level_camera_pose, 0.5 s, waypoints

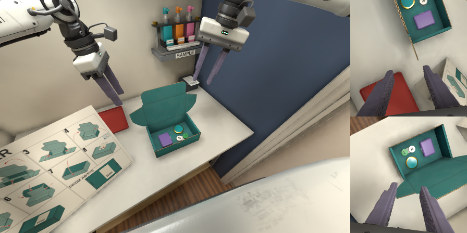R 102 234 394, -22 98 0, -97 -21 12, 44. L -216 286 353, 14 99 4, 20 1 -98, 56. Base. Head -17 49. Camera 550, 0 75 66, 100 0 0
R525559349478598500403479512044 L446572338514599504520501402056 B500500500 E500500

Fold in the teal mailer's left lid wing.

R520569364463591482426483565044 L448598345519598509541500409056
